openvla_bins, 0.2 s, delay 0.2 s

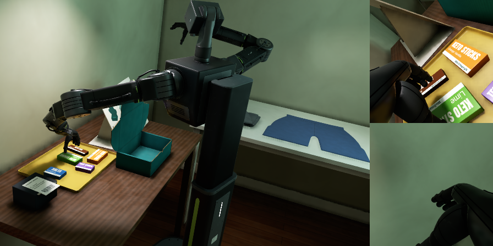R -44 -477 1934, -60 47 65, -51 -85 15, 81, tips 13 -10 103, 18 89 104, 3 90 105, -11 90 102, -24 88 86. L -526 113 1651, -13 91 40, -38 33 -86, 73, tips 13 3 104, 18 -82 105, 3 -82 105, -10 -83 102, -24 -83 89. Base. Camera 913, 13 -91 -40

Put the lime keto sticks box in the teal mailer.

128 128 128 128 128 128 255 128 128 128 128 128 128 128 128 128 128 128 128 128 128 128 125 141 134 128 128 128 231 128 128 128 128 128 128 128 128 128 128 128 128 128 128 128 128 128 128
